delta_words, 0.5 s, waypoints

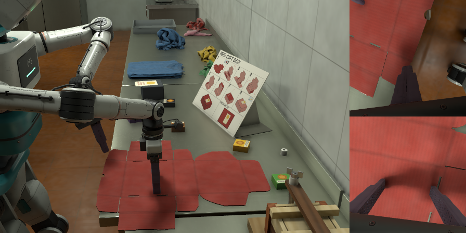R -67 735 1156, 3 100 0, 7 0 -100, 104. L -264 702 1324, 25 97 2, -85 23 -48, 0. Base. Camera 750, 0 40 92, 100 1 0

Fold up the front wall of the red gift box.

R left 29 down 19 away 6 ccw 2 tipleft 2 open 1 L right 1 up 1 near 68 tipaway 6 cw 19 tipright 8 open 64 B500500500
